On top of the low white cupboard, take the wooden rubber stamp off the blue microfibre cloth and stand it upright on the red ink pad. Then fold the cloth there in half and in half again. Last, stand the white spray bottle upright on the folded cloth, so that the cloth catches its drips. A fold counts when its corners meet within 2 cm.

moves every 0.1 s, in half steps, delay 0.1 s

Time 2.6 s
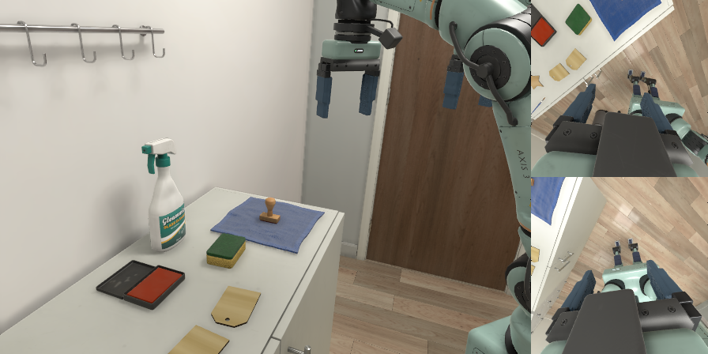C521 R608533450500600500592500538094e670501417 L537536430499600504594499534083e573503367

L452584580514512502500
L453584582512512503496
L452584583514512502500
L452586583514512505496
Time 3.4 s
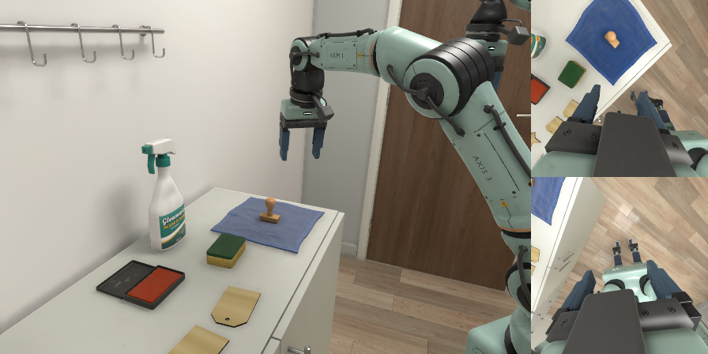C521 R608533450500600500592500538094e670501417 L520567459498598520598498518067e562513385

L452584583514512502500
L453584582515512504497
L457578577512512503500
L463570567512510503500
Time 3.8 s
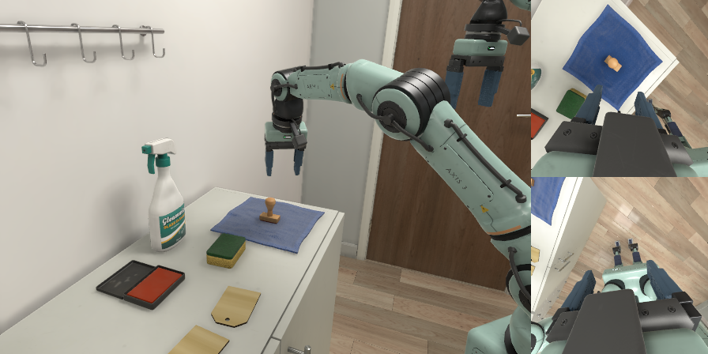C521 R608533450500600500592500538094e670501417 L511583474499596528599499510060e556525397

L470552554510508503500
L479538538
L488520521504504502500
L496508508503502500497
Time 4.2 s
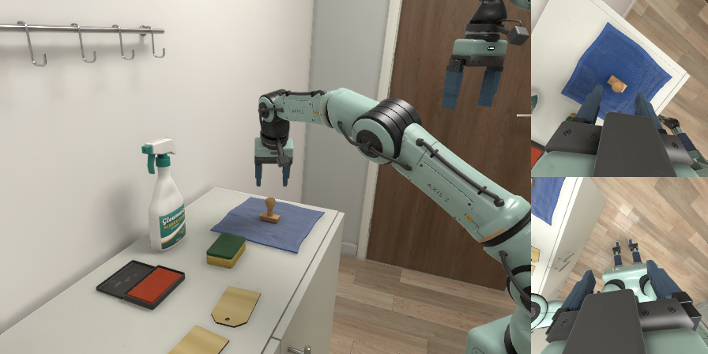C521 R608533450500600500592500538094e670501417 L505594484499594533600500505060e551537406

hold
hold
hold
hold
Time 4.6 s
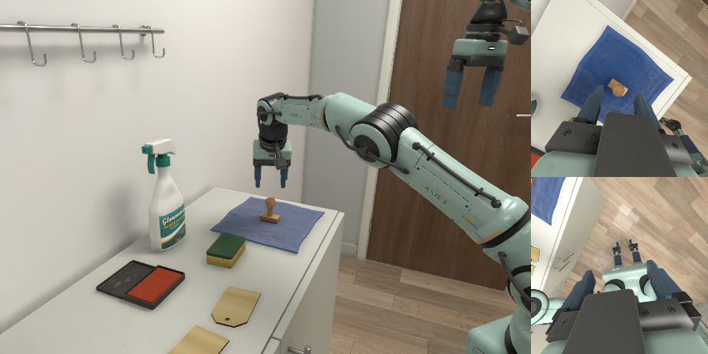C521 R608533450500600500592500538094e669501417 L505595485499594534600500504057e551539406

hold
L500516503
L499534506500500500497
L500560510
L500572513500498500497
L501576512
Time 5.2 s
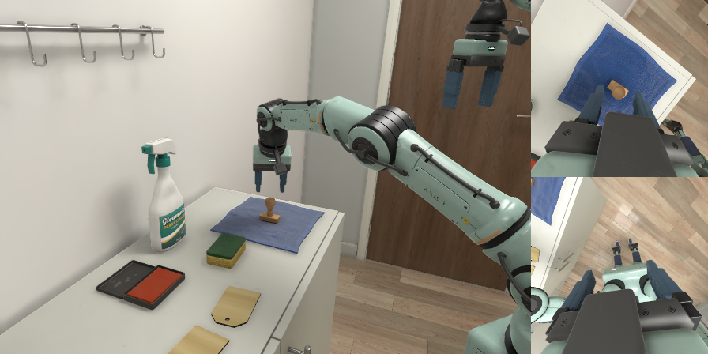C521 R608533450500600500592500538094e669501417 L505600486499594534600500504054e550540407

L501568512
L502554509
L500538507
L500520503
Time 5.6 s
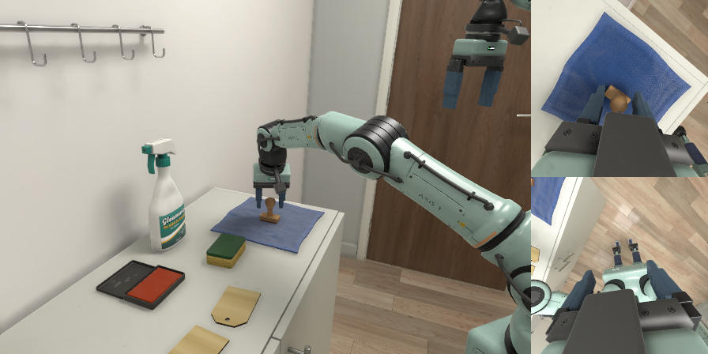C521 R608533450500600500592500538094e669501417 L505612488499594534600500505051e549545409

hold
hold
L500500500500500500470
hold
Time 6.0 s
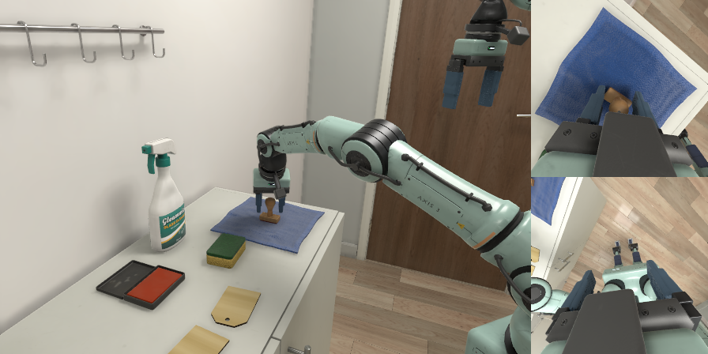C521 R608533450500600500592500538094e669501417 L505615489499594534600500505051e549546409

hold
hold
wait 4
L496482498500492500500
L492462493500482500500
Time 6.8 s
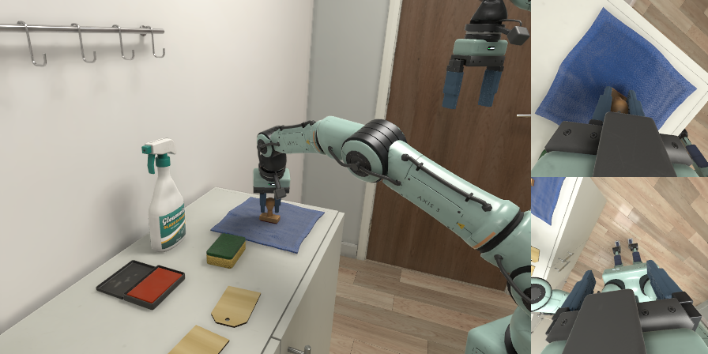C521 R608533450500600500592500538094e669501417 L505615489499594534600500505028e549546409

L485438484500470500500
L477430469498462501500
L467436452498458501500
L458450439500456500500
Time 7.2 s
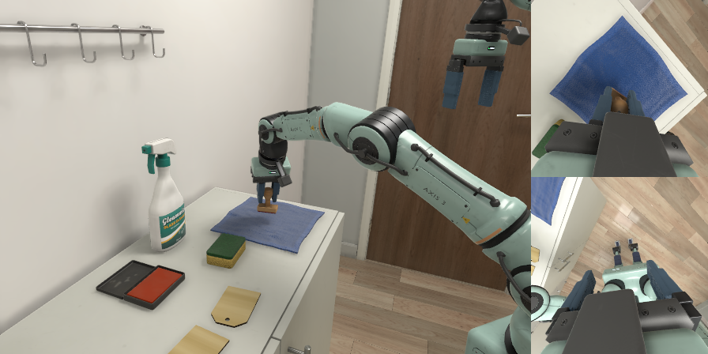C521 R608533450500600500592500538094e669501417 L502605485492594533597500524028e551540407

L451472427500456500500
L447486422500456500500
L446496420500456500500
L446498420500456500500
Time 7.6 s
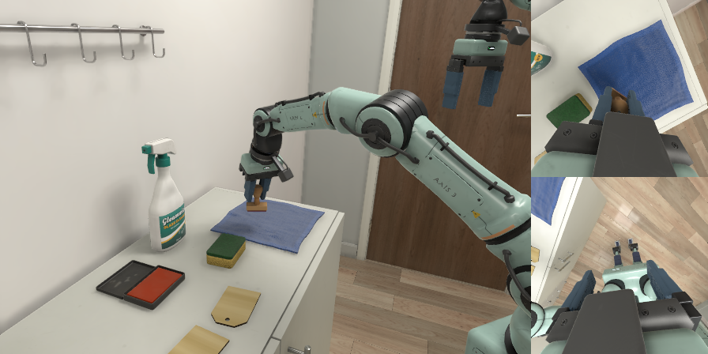C521 R608533450500600500592500538094e669501417 L493599472483594529587500549028e552532401

L446500420500454500500
L448500419498456501500
L448500419498456501500
L448500419500456500500
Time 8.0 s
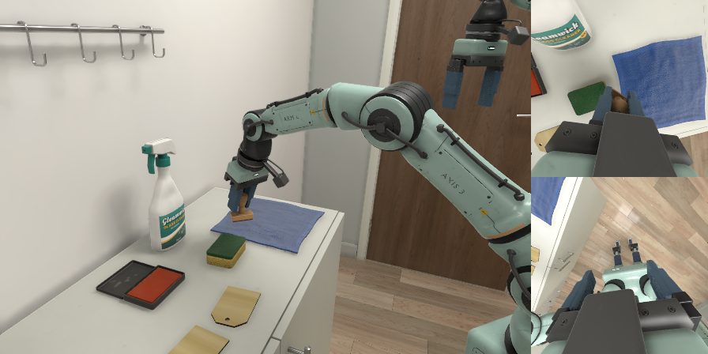C521 R608533450500600500592500538094e669501417 L483599458476594524570500571028e552528395

L448500419500456500500
L448500419500456500500
L448500419500456500500
L446500420500456500500
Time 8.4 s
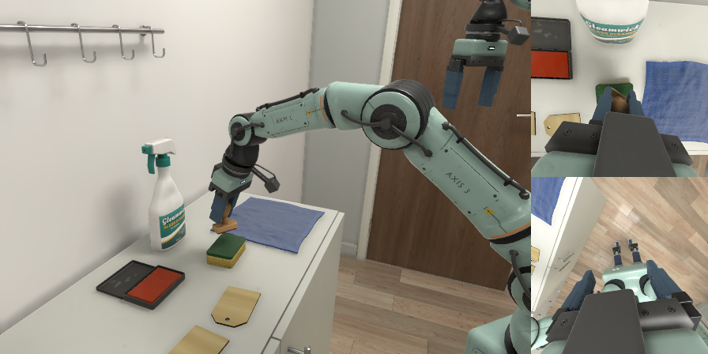C521 R608533450500600500592500538094e669501417 L474599443470594516548500588028e551526392

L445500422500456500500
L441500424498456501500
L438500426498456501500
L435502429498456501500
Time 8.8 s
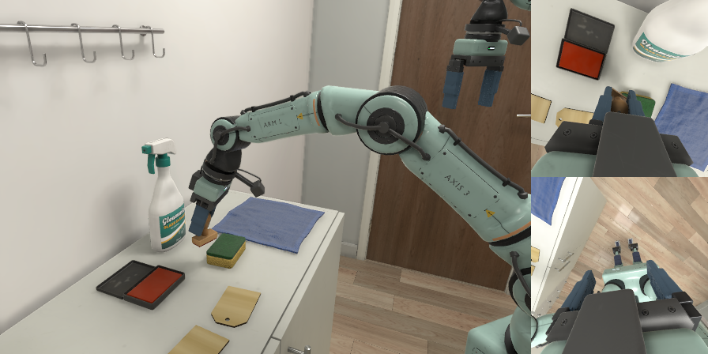C521 R608533450500600500592500538094e669501417 L464599429467594507522500598028e548528390

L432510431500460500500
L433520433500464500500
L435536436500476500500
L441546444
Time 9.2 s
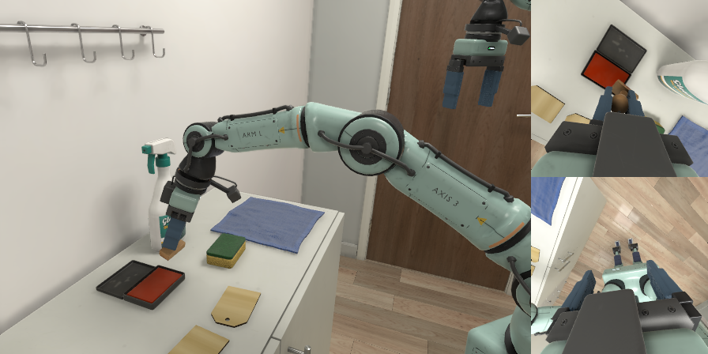C521 R608533450500600500592500538094e670501417 L452602416466594498497501600027e542537390

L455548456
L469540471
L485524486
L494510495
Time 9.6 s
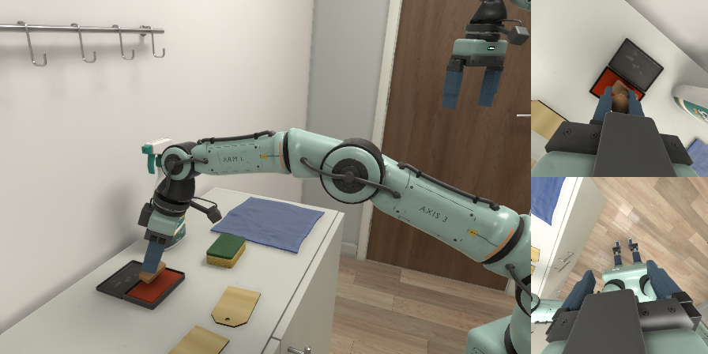C521 R608533450500600500592500538094e670501417 L444610409466594498494501600027e535548388

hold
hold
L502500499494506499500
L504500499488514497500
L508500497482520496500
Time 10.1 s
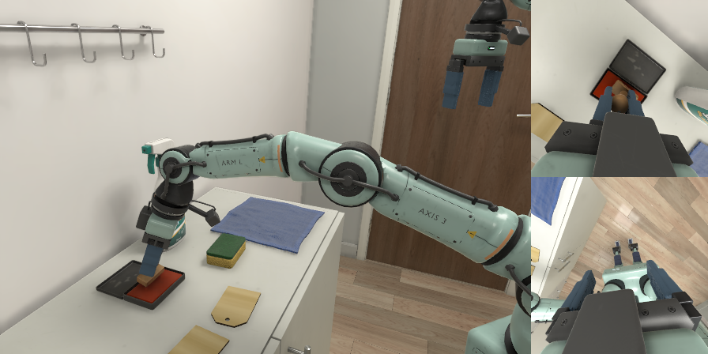C521 R608533450500600500592500538094e669501417 L444610408466594497496502600027e535549387

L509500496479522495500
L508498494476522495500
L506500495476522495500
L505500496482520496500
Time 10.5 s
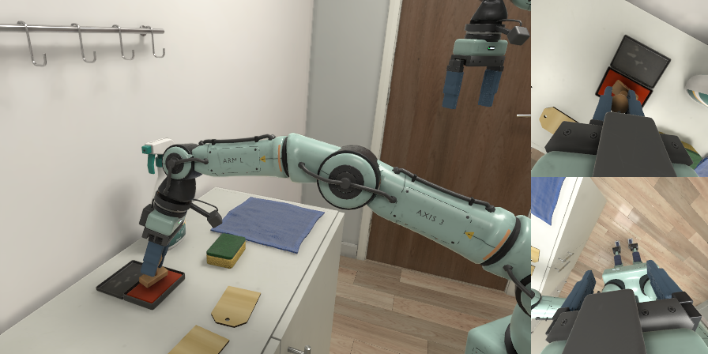C521 R608533450500600500592500538094e669501417 L445610407468594489510515598027e535551389

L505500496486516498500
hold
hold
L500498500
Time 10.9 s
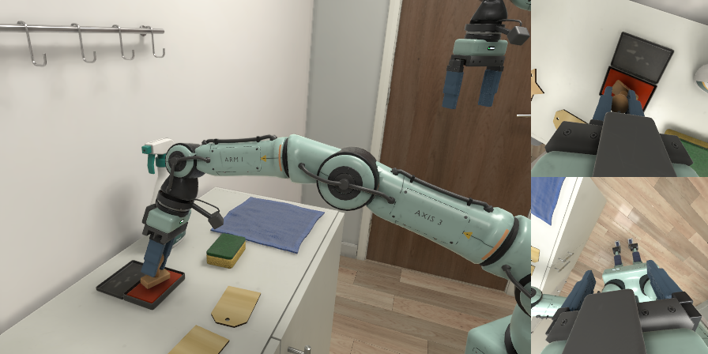C521 R608533450500600500592500538094e669501417 L446610407468593484519523595027e535552391

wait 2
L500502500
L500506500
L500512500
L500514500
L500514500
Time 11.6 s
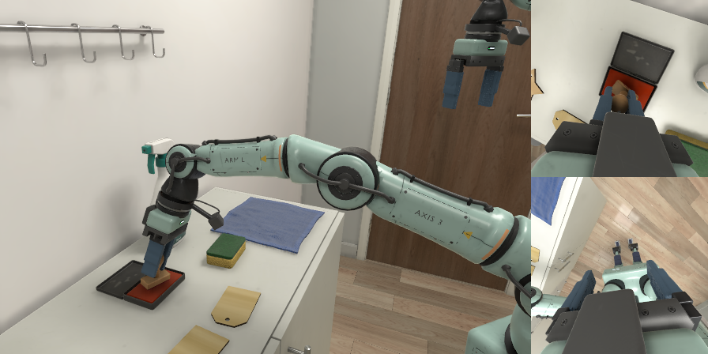C521 R608533450500600500592500538094e669501417 L446611407468593484519523596027e535552391

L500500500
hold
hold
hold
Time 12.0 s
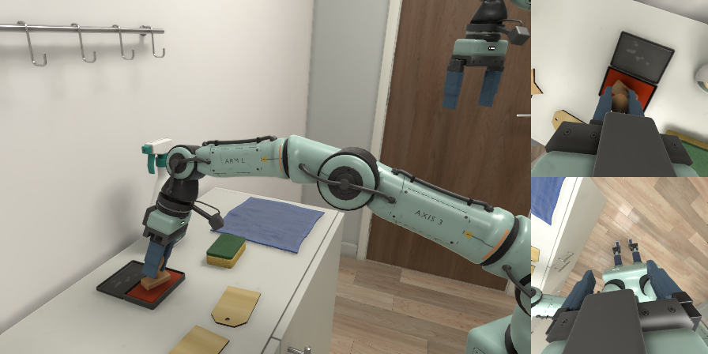C521 R608533450500600500592500538094e670501417 L446611407468593484519523596027e535552391

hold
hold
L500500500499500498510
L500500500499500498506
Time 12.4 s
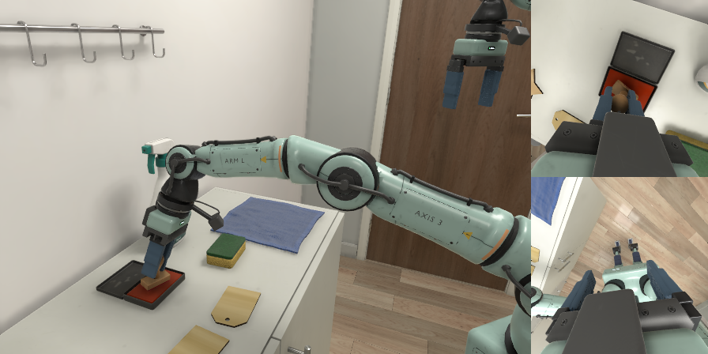C521 R608533450500600500592500538094e669501417 L446611407468593484519523596027e535552391

hold
hold
L500500500500500500509
hold
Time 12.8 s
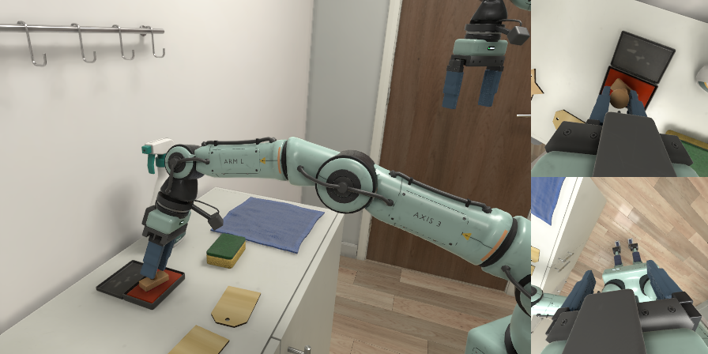C521 R608533450500600500592500538094e669501417 L446611407469594483519523595033e534554391

hold
hold
L500500500500500500512
hold
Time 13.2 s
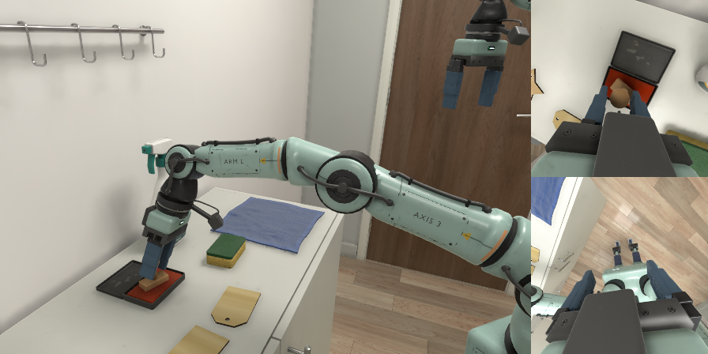C521 R608533450500600500592500538094e669501417 L446611407469594483519523595042e534554391

hold
hold
L512480499
L528458501
L550436518
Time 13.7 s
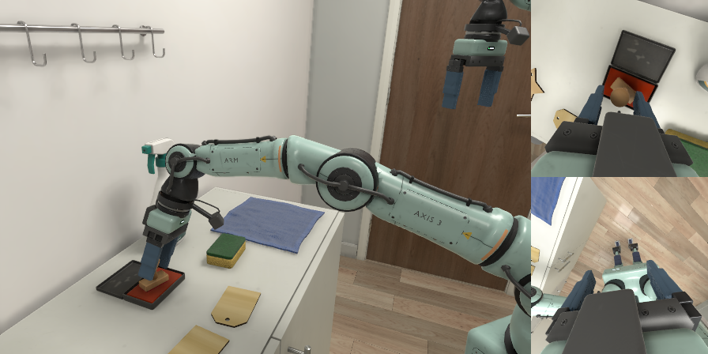C521 R608533450500600500592500538094e669501417 L447610407469594483519523595054e535553391

L570436540501500502497
L575456571504504502500
L572482591507506502500
L567502604510508503500
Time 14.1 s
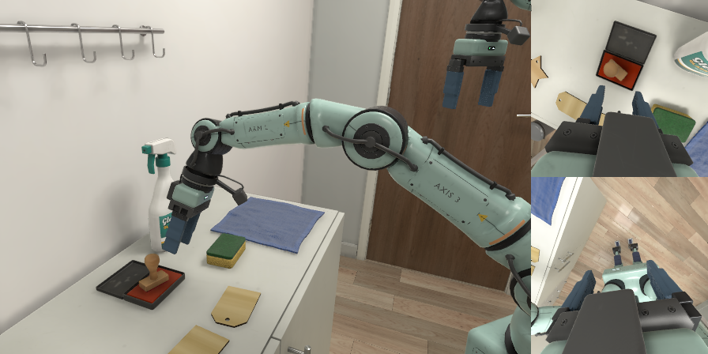C521 R608533450500600500592500538094e669501417 L459600415468593485520522596051e544536392

L565508608511508504496
L565510611511510504500
L565512611511510504500
L565512611511512504500
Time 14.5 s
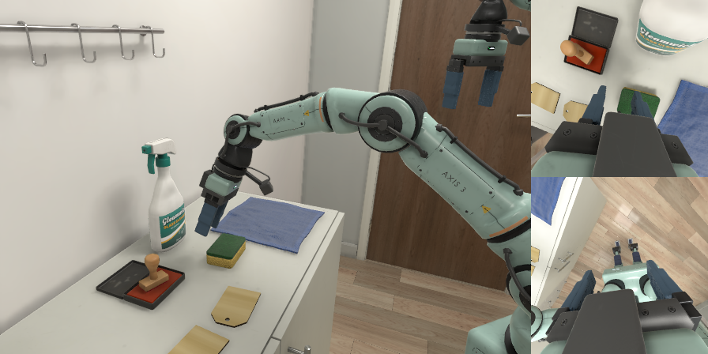C521 R608533450500600500592500538094e669501417 L470601435464593493525517595047e551530398

L565512611512510506496
L565510611512512506500
L565510611514510505497
L565510611514510505500
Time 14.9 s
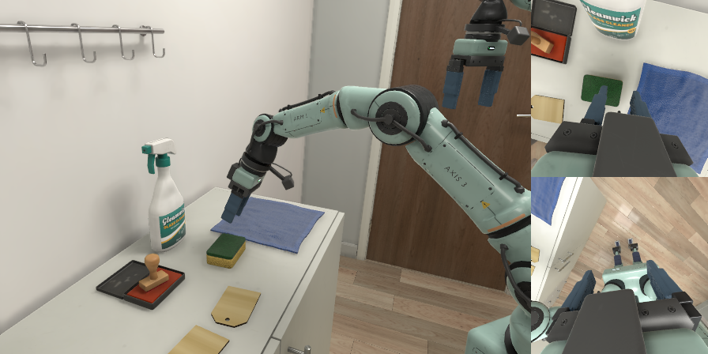C521 R608533450500600500592500538094e669501417 L482603455461592502531511595040e557529404

L565512611514510505500
L563510612512512506500
L565510611511512504496
L565510611512510506500
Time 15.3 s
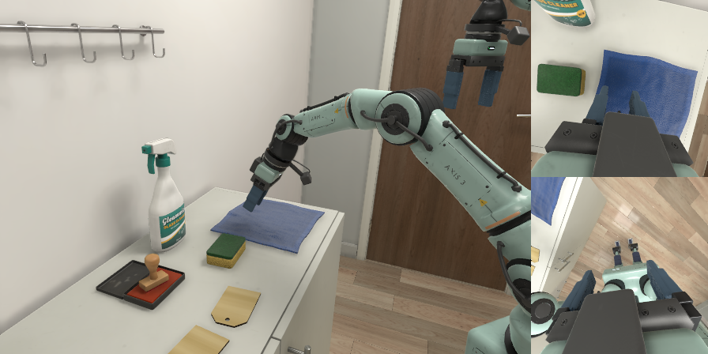C521 R608533450500600500592500538094e669501417 L494605475458590512537504593036e563531411

L565514611511510504500
L564524607508506504500
L561534602
L555546588
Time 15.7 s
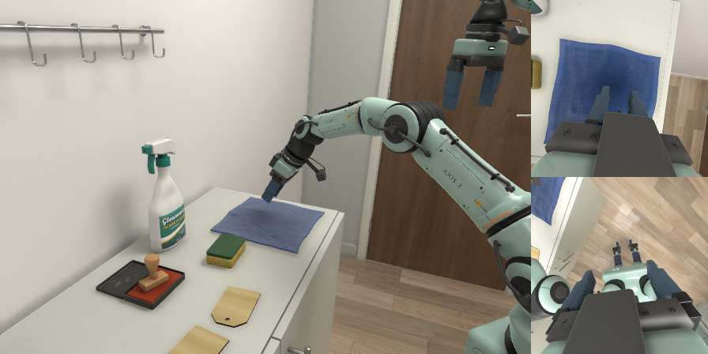C521 R608533450500600500592500538094e669501417 L505608495457588519541500591036e568538420

L546552575
L533548555
L523540538
L511522519
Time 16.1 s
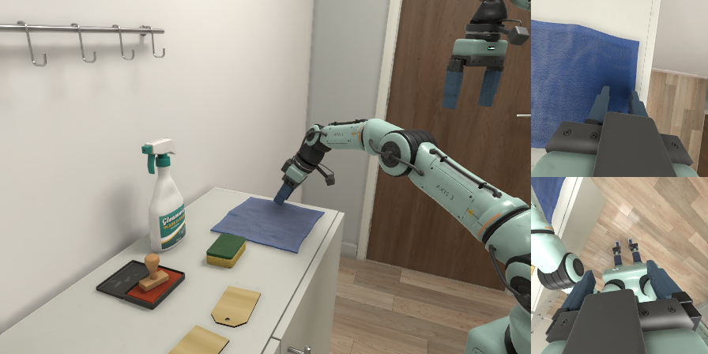C521 R608533450500600500592500538094e669501417 L513617508457588519541500591036e572553430

hold
hold
hold
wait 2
L500504497
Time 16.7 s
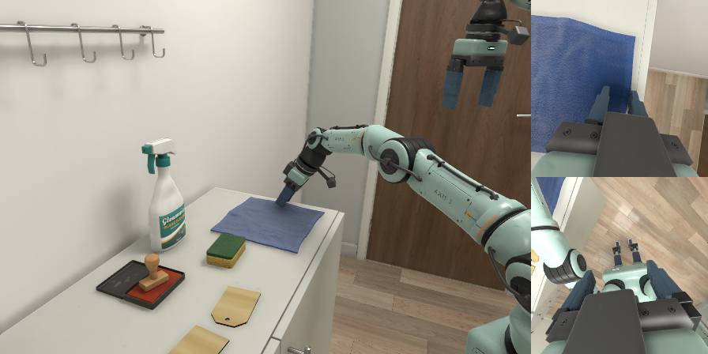C521 R608533450500600500592500538094e669501417 L514619510457588520541500591036e573557431

L499508496
L500512493
L499512496
L499512498
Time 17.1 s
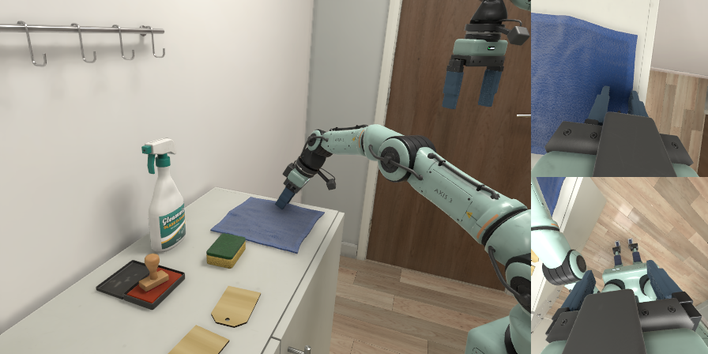C521 R608533450500600500592500538094e669501417 L514620509457588519541500591036e573557431

L500514500
L500516500
L500500500
hold
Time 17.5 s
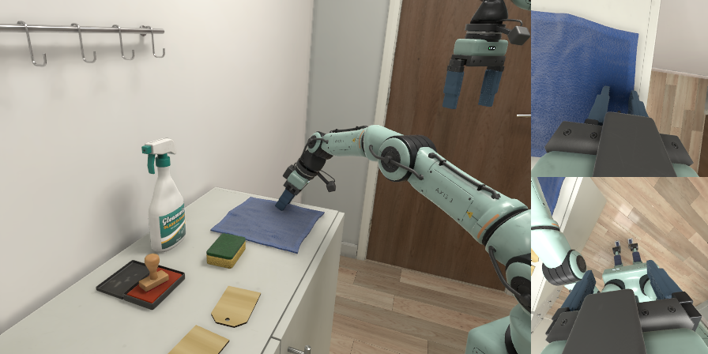C521 R608533450500600500592500538094e669501417 L514621509456588520541500591036e573556431

hold
hold
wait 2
L499504498
L498506494500500500492
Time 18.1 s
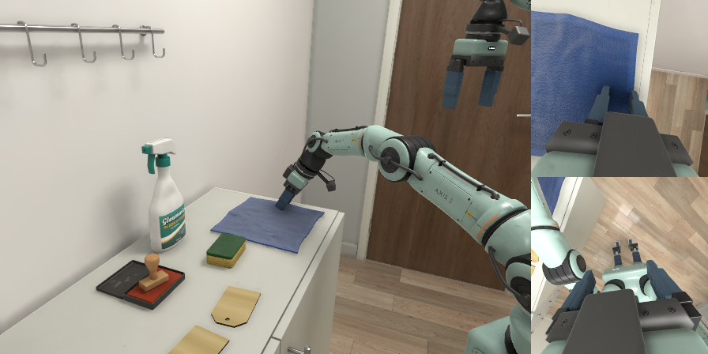C521 R608533450500600500592500538094e669501417 L514621509457588520541500591036e573557431

L496506491
L494506489500500500492
L494506489
L496506488499500498492
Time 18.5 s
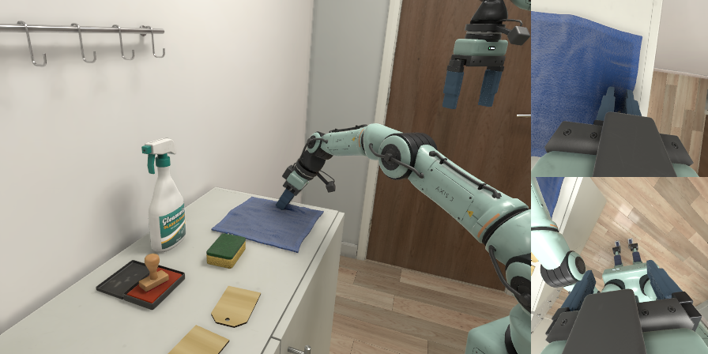C521 R608533450500600500592500538094e669501417 L514621508457588520541500591020e573555431

L496506488
L494506489499500498494
L496502491500500500494
L498500494
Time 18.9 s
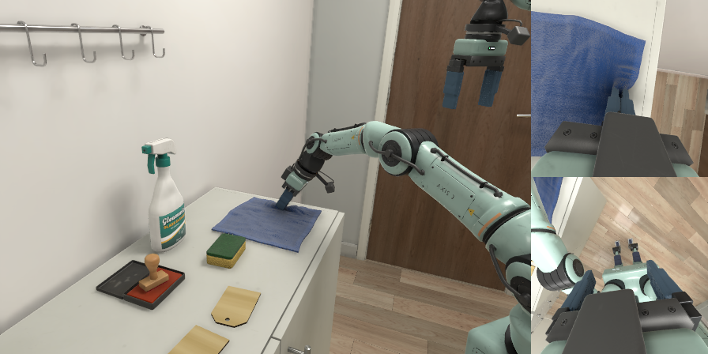C521 R608533450500600500592500538094e669501417 L513621506457588520541499591005e572552430

hold
hold
L497486492502500499500
L493470483505500496500
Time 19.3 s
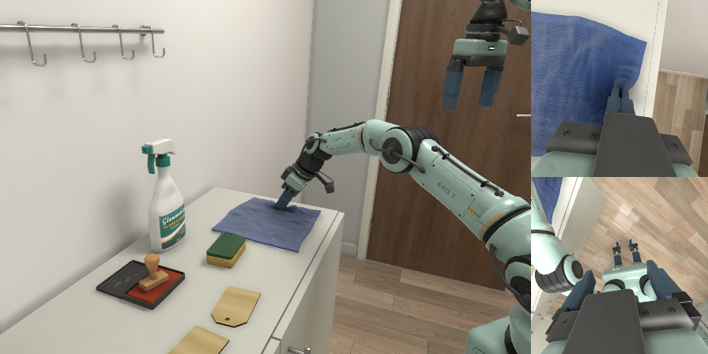C521 R608533450500600500592500538094e669501417 L513621505457588520541499591005e572551429

L486448471511500494500
L481438461514500492500
L477434452520502490500
L474440445528502487500
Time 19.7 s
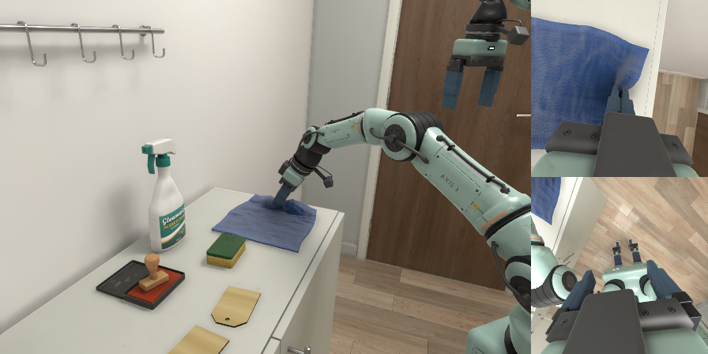C521 R608533450500600500592500538094e669501417 L511614501459588525541493591005e570541424

L472452439531502485500
L471466434534500482500
L472482431536500481500
L469496431539502481500
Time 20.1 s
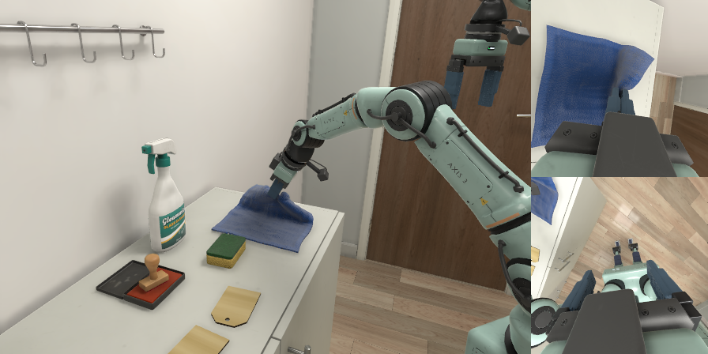C521 R608533450500600500592500538094e669501417 L506604490467585541541474587005e564527408

L469512431539502481500
L470524433537502483500
L471536437533502483500
L470544440529502486500e426544403
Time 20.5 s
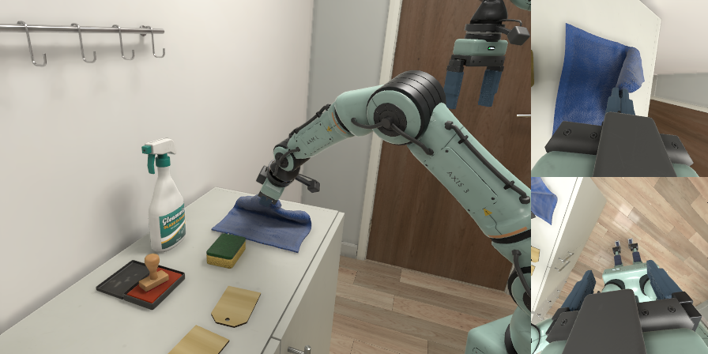C521 R608533450500600500592500538094e669501417 L501605478477576560537449578005e551524389

L471546444522500489500e435550416
L472542449515500494500e448548429
L477532462509500496500
L481522471508500497500
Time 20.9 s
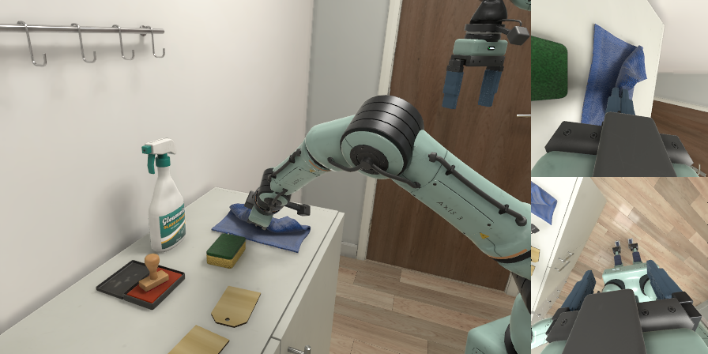C521 R608533450500600500592500538094e669501417 L496613468482568571533436570005e539532373

L491512484
hold
hold
hold
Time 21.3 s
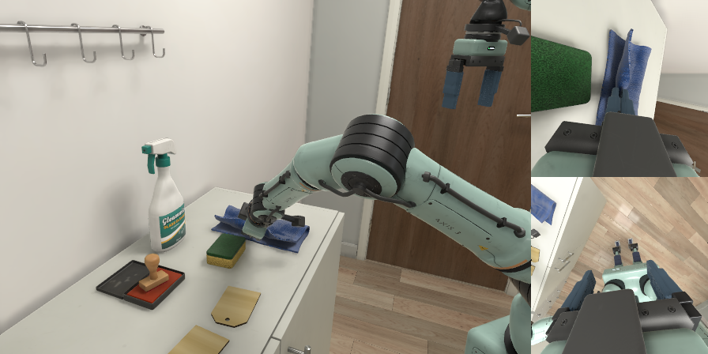C521 R608533450500600500592500538094e670501417 L493616464483566573532434567005e536536368

hold
hold
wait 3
L500504500
L500506500502502499500
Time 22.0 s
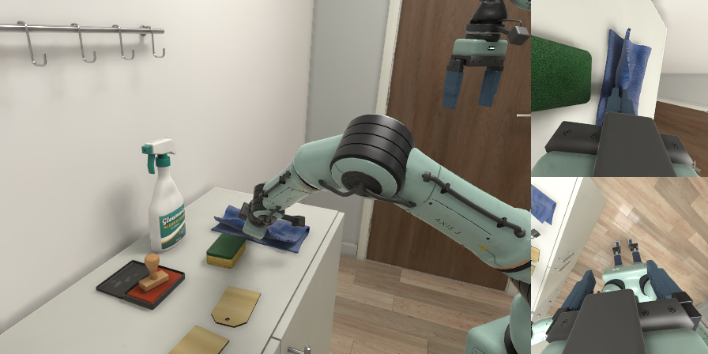C521 R608533450500600500592500538094e670501417 L493616464483566573532434567005e536536368

L500506500
L500504500502500499517
L500500500500500500500
hold
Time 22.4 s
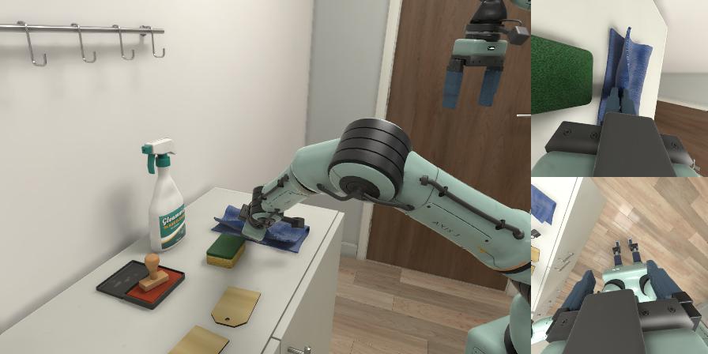C521 R608533450500600500592500538094e670501417 L493617464484566574532433567022e535537367

hold
L500500500500500500508
hold
L499496498
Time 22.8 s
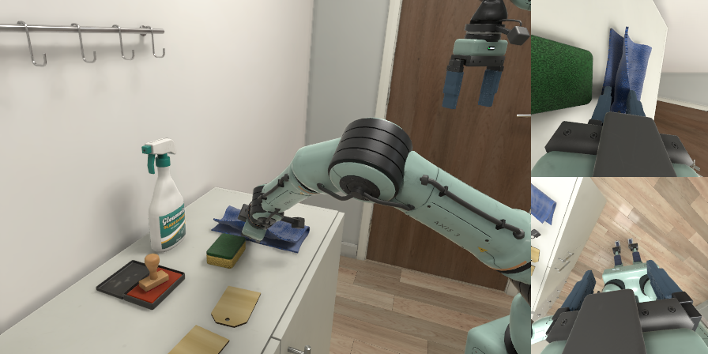C521 R608533450500600500592500538094e670501417 L493617464484566574533433567030e535537367

L498476494
L498454491499498498500
L505446496496492495500
L511452504493484490503
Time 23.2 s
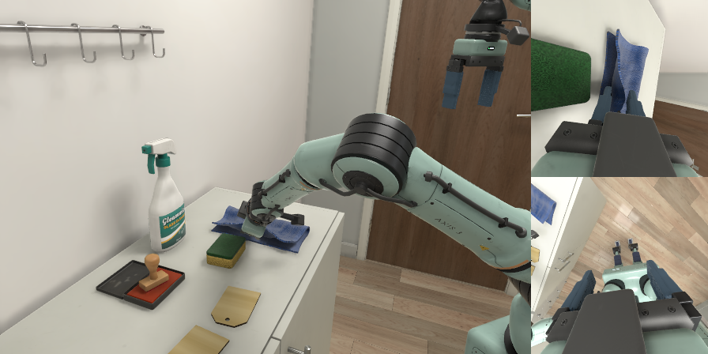C521 R608533450500600500592500538094e670501417 L493613463484566574532433567030e537534367

L514468509489474486500
L510482507486468481500
L508492504485464479500
L505494504483464480504
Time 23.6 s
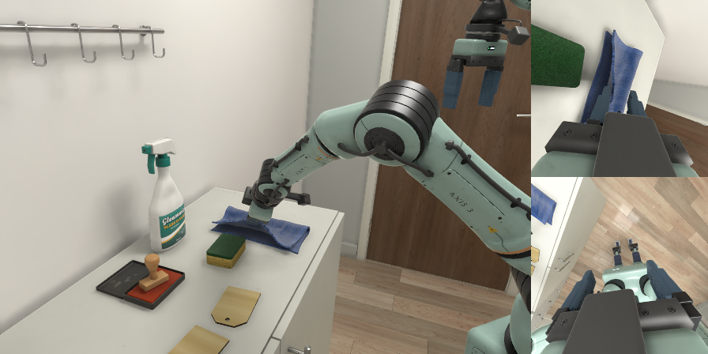C521 R608533450500600500592500538094e670501417 L495607464480571567517435574033e545525374

L508496504484464482500
L508496504484464482500
L508496504486464481500
L508498504485464479503
